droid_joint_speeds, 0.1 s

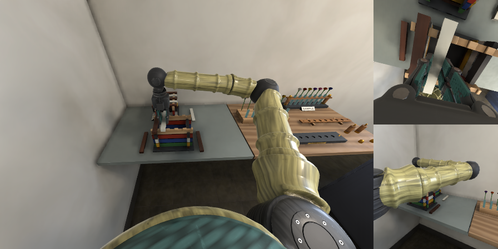R joints 97 48 93 113 97 96 -91, 674 -165 188, 1 0 -100, -40 -92 0, 23. Torso joints 548. Base. Head -26 41. Camera 126 -38 624, 68 -33 -66, -44 -90 0

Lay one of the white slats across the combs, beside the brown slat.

[-0.02, -0.01, -0.01, 0.00, -0.02, -0.02, -0.04, 0.86, 0.000, 0.000, 0.000, 0.00, 0.00, 0.00]
